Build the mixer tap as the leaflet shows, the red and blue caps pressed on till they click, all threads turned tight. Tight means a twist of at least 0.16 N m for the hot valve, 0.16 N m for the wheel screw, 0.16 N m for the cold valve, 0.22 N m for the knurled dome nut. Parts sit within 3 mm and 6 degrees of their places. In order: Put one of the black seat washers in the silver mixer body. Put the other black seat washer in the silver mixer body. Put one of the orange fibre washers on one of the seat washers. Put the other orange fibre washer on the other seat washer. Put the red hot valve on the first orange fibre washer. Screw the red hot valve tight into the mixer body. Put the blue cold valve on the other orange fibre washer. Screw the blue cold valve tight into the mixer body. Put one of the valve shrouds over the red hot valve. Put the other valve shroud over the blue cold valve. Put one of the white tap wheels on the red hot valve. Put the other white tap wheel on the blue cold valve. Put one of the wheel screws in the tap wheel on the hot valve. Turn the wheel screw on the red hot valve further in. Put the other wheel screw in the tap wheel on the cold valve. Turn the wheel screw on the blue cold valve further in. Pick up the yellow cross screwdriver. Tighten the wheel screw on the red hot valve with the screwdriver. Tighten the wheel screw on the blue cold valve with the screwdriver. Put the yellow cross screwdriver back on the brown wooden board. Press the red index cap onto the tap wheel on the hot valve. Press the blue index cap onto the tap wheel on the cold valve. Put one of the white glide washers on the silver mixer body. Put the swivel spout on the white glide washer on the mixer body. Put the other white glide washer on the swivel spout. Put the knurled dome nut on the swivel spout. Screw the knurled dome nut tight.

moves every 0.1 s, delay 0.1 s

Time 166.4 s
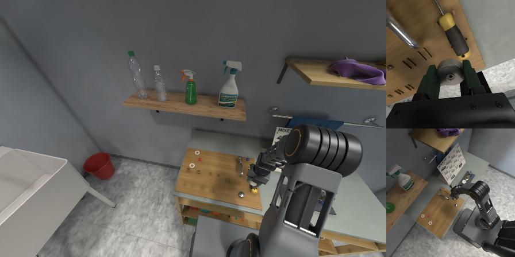C542 R590678330500600500585500447042e569556291

R553491491
R553491491
R553491491
R554491491500501499500
R554491490
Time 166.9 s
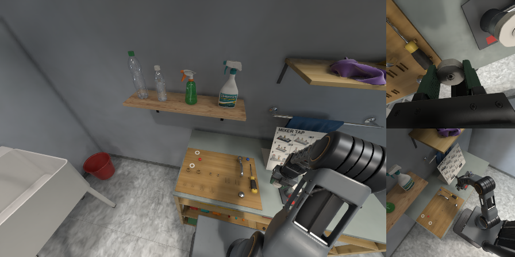C542 R619672325499600501584501446042e582557285

R553490490
R553491491
R553491491
R553491491500501500500
R552491491
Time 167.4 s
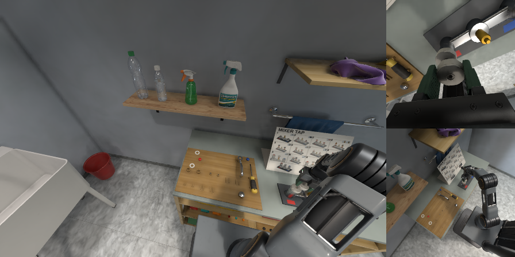C542 R648667320500600500584501445042e594563281

R552491491500501499500
R552491491
R551493491
R547497491500501500500
R535504494
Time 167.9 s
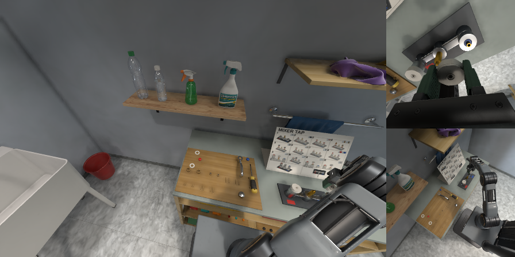C542 R676663314500600500583500444042e607575279

R522509496
R510506499
hold
hold
hold
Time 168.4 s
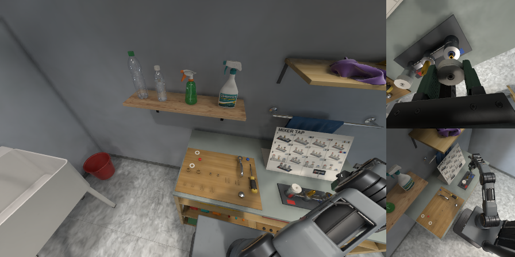C542 R684665313500600500582500443042e613585278

hold
hold
R500509499
R499517498
R499520498
R500517498500500499500
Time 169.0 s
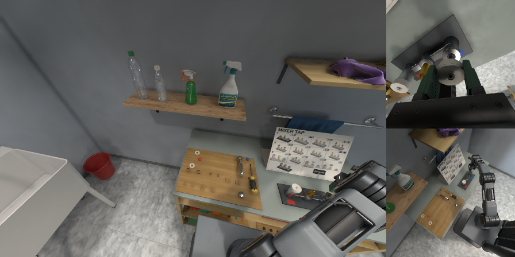C542 R684669312500600500582500443042e614586278

R500514499
R500510500
R500509500
R500508500
R500508500
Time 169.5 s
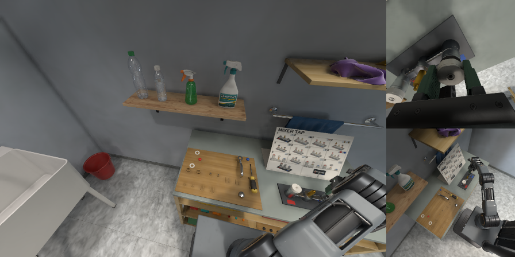C542 R684677312501600500582500443042e615590279

R500508500
R500506500
hold
hold
R500500500500500500510
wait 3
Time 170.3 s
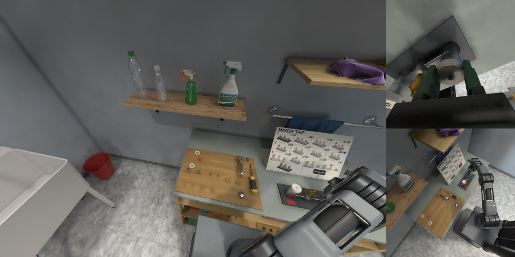C542 R684679312501600500582500443042e616591279

hold
hold
R499494500
R499483500500498500500
R491476503500493500468
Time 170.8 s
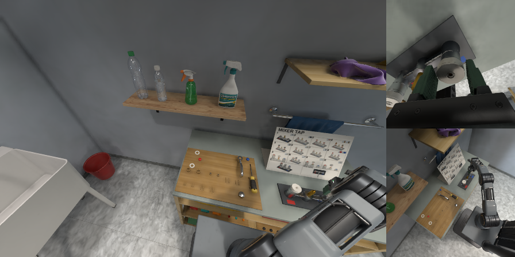C542 R684677312501600500583500444052e615591279

R477475507500487500500
R463480510500483500500
R454488512500480500500
R450496513499479501500
R449501514499479501500
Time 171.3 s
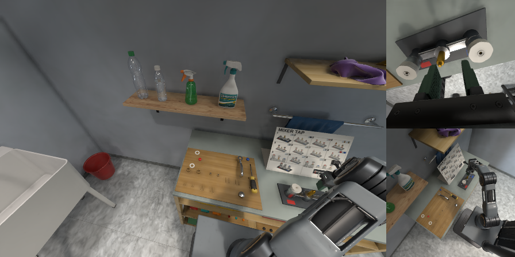C542 R667668317501600500595499470034e606574280

R449503514500479501500
R449505513500479501500
R449506513500479500500
R450506514500479500500
R450506514500479501500
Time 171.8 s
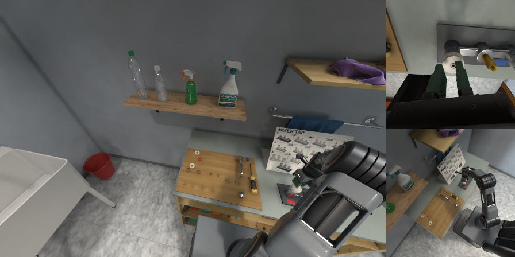C542 R639670324501600500600499510020e593563283

R450506513500480501500
R449506513500480500500
R449507514500479500500
R450507514500479501500
R450506513500479501500
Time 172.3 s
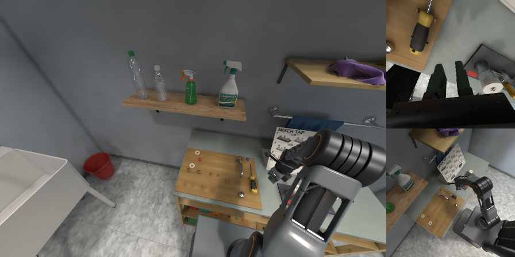C542 R611674332501600500588499547020e580558288

R450506513500479501500
R450506514500479500500
R450507514500479500500
R450506514500479501500
R450506514500479501500
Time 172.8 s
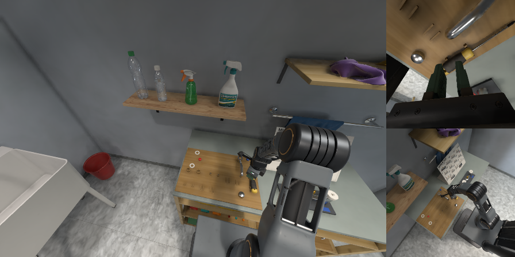C542 R583677340501600500562500578020e567557294

R450507514500480501500
R450509514500480501500
R450510514501479501500
R452513514501479501500
R456518513500480500500
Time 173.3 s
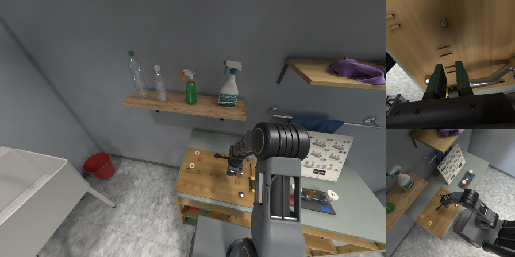C542 R556682347500600500527500596020e554560300

R466521510500484500500
R480520506500488501500
R492514503500493501500
R498507501
hold
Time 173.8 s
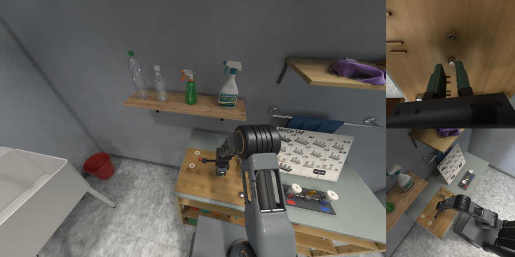C542 R543691351500600500504500600020e545568308

hold
hold
R501506501
R501512502
R501513502
R500511500
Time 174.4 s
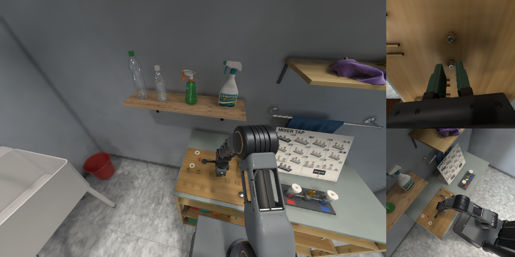C542 R543694351500600500504500600020e545570310

R500506499501499500500
hold
R500499500500500500500
R500500500500500500480
R500500501500500500500
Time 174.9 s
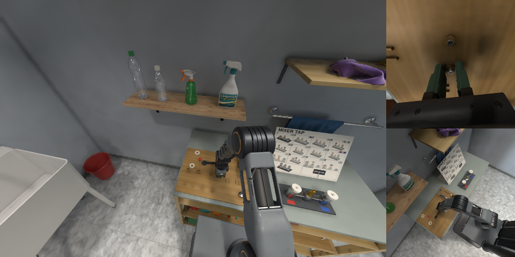C542 R543697351500600501504499600020e545572311

R500500500
hold
hold
hold
hold
hold
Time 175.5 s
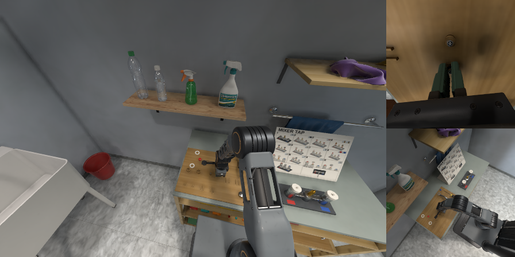C542 R543697351500600500504500600007e545572311

hold
hold
R502489500
R506478498500499500500
R519473494500496500500
R532474490500494500500
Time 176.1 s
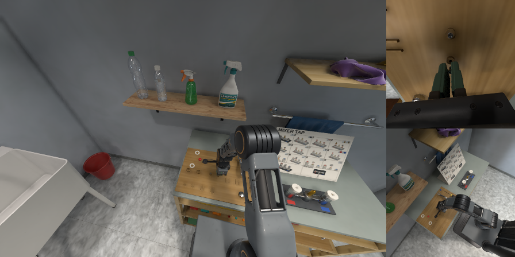C542 R545690351500600501502499600007e546569308

R542478488500494500500
R547481486499493500500
R549485485499493500500
R550487485500493499500
R550487485500493499500
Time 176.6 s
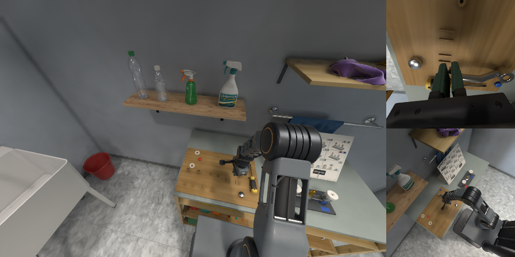C542 R569680343499600501490499599007e558559299

R550487486500493500500
R550488486500493500500
R550488485499493499500
R550487486500493499500
R551487486500493499500
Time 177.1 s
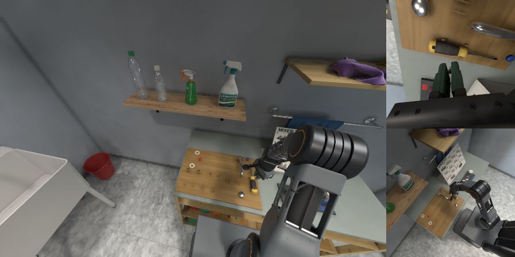C542 R597672335500600501476499597007e571556290

R551488486500493500500
R550488486499493500500
R550487485499493499500
R550488485500493499500
R549490486500494500500
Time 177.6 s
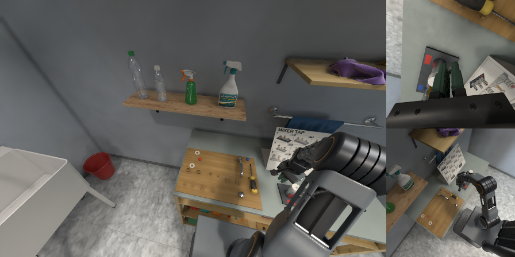C542 R624665327500600500464500593007e582556283

R545494488500494500500
R534501491500495499500
R521507494500497499500
R509506498
hold
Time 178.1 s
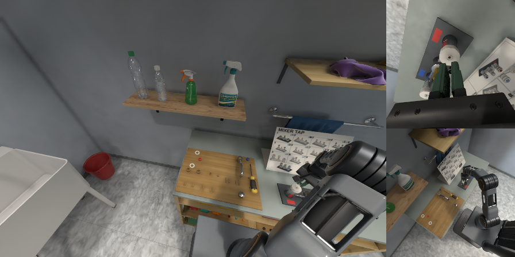C542 R642665321500600500456500590007e591560281

R500500500
hold
R500501500
R500507499
R500514499
R500515499
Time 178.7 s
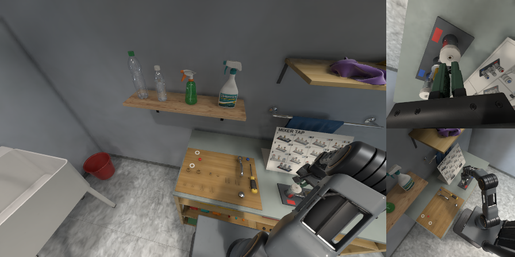C542 R643666321501600500456500590007e592561281

R500513499500499500500
R500510499
R500509500500500500500
R500508500
R500507500
